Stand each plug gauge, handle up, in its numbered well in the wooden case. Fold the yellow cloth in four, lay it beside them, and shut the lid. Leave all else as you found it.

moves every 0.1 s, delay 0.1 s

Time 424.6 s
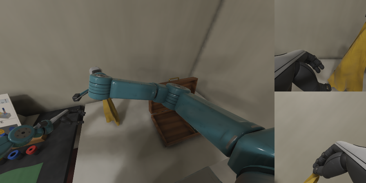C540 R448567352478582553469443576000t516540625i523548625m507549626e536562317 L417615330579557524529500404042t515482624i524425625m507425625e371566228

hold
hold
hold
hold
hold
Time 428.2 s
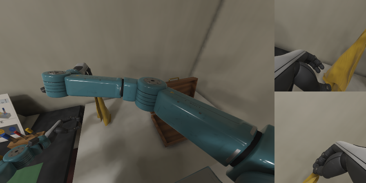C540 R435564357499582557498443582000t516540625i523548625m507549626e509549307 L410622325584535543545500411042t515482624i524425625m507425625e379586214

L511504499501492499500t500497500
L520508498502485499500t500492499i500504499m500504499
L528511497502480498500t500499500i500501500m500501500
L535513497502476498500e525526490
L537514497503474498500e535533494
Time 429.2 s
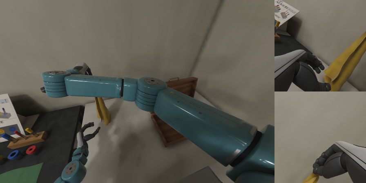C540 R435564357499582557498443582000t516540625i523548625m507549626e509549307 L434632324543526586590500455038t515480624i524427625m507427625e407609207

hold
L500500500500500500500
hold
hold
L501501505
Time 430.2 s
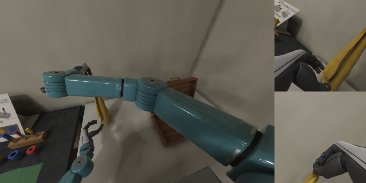C540 R435564357499582557498443582000t516540625i523548625m507549626e509549307 L437633331541526588591500458038t515480624i524427625m507427625e413612212

L503502517
L502501512
L501501506
hold
hold
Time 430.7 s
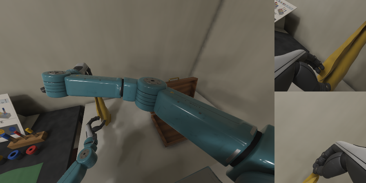C540 R435564357499582557498443582000t516540625i523548625m507549626e509549307 L438634337541526588591500458038t515480624i524427625m507427625e416612219

hold
Lt500495500i500505500m500505500
hold
Lt500495500i500505500m500505500
Lt500496500i500505500m500505500
Lt500496500i500505500m500505500
Lt500496500i500505500m500505500
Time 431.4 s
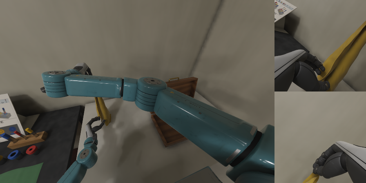C540 R435564357499582557498443582000t516540625i523548625m507549626e509549307 L438634337541526588591500458027t515474624i524433625m507432625e416612219

Lt500496500i500505500m500505500
Lt500496500i500505500m500505500
Lt500496500i500506500m500505500
Lt500496500i500506500m500505500
Lt500496500i500506500m500505500
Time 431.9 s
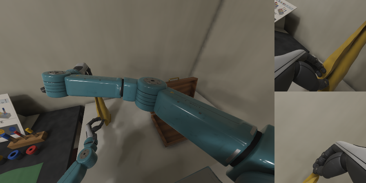C540 R435564357499582557498443582000t516540625i523548625m507549626e509549307 L438634337541526588591500458013t516468624i524441626m507440625e416612219

Lt499495500i500506500m500505500
Lt499495500i500505500m500505500
Lt500495500m500505500
Lt500495500i500506499m500505500
Lt500495500m500506500
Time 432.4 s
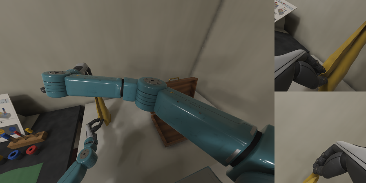C540 R435564357499582557498443582000t516540625i523548625m507548626e509549307 L438634337541526588591500458000t515462625i524448626m507448626e416612219

Lt500493500
Lt500495499i499503499m499503499
Lt501489497i498504499m499505497
Lt501485495i497506498m499508496
Lt502484494i497507497
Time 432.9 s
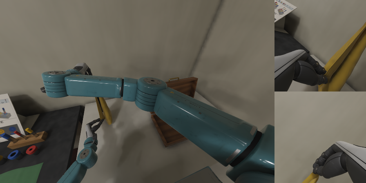C540 R435564357499582557498443582000t516540625i523548625m507548626e509549307 L438634337541526588591500458000t514462626i525451625m507450627e416612219

Lm499508496
hold
Lt502484495
hold
hold
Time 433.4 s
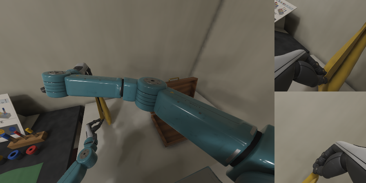C540 R435564357499582557498443582000t516540625i523548625m507548626e509549307 L438634337541526588591500458000t514462625i524453625m507451626e416612219

hold
hold
hold
hold
hold
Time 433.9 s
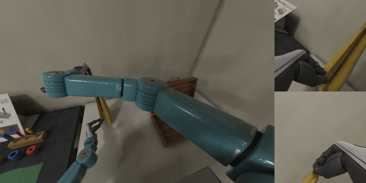C540 R435564357499582557498443582000t516540625i523548625m507548626e509549307 L438634337541526588591500458000t514462626i524453625m507451626e416612219

hold
R504499501 L498498502500503499500
R508500503e509496507 L495494505501507499500
R516501506e515495512 L489488509502512498500
R523501509e522494516 L485484513503518496500
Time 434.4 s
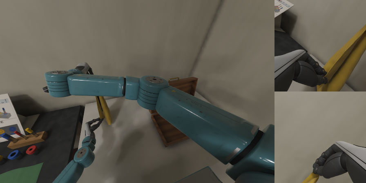C540 R437564358499582557498443582000t516540625i523548625m507548626e511548308 L437632338547525585588499452000t514462626i524453625m507451626e413611219

R528502511e528496518 L482480516504523495500
R531502513 L481477518504526494500
R532502513 L480477519504527494500
R532502513 L480477519504528494500
R532502513 L482477519504528494500
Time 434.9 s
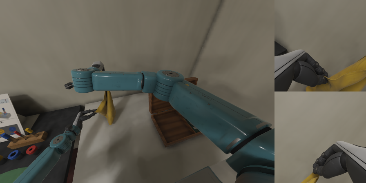C540 R453565363498582557498443582000t516540625i523548625m507548626e526548316 L428621347581513558558497419000t514462626i524453625m507451626e399602227

R532502513e532501510 L483476519504527495500
R531502514499498500500e534500509 L485474519504523500500
R529502516499496501500e536502507 L486472518504519505500
R525504517498493502500e538505505 L489471517504514510500
R520504518497489503500e538503504 L493470515505506518500
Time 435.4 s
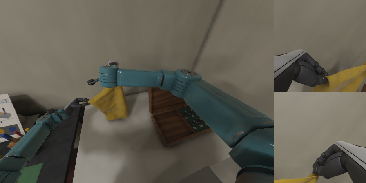C540 R469567371495582556495443582000t516540625i523548625m507548626e543550321 L421607356597510521520503402000t514461625i524453625m507451626e399589254

R516505518497487504500 L495470513506499525500
R513504517497486504500 L497470511506496527500
R511504516497486504500 L499471510507495527500
R511503517497487504500 L500473511507494527500
R511505517496487504500 L500473511507494527500e480471497
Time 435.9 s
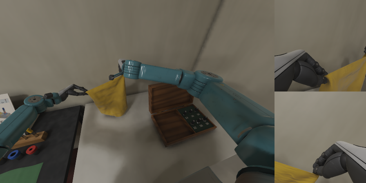C540 R476569380477584548479447582000t516540625i523548625m507549626e562551322 L419593362583549526517522404000t513461625i524453625m507451626e390577256

R511504517497486504500 L500473510506495527500
R511504517497486504500 L500473510506495527500
R511505517497486504500 L501474511506495527500
R511504517497487504500 L500475511507495526500
R510504515497488503500 L500477510506495523500
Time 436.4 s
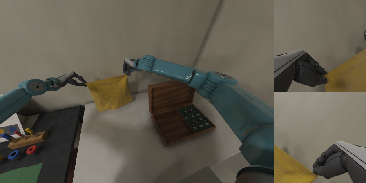C540 R481572388461585535463450578000t516540625i523549625m507549626e573551320 L418580369548578540510541409000t513461625i524453624m507452626e382561257

R508502513498490503500 L500480508505496519500
R506502510498493502500 L499486506503497513500
R504501506499496501500 L499492504502498508500
R502501503500498500500 L498497501501499504500
R502501501
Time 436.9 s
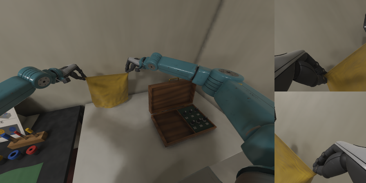C540 R483572393453584527454451574000t517541625i523549625m507548626e576548319 L417572372524584548503549413000t513461625i524453625m507452626e383554260

hold
hold
hold
hold
hold
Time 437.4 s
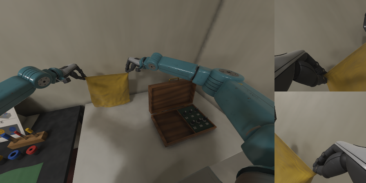C540 R484572393452584527454450574000t517541625i524550625m507548626e576548319 L417572372524584549503549413000t513461625i524453625m507452626e383554260

hold
hold
hold
hold
hold
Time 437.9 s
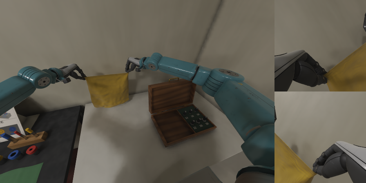C540 R484572393452584527454450574000t517541625i524550625m507548626e576548319 L417572372524584549503549413000t513461625i524453625m507452626e383554260

hold
hold
hold
hold
hold
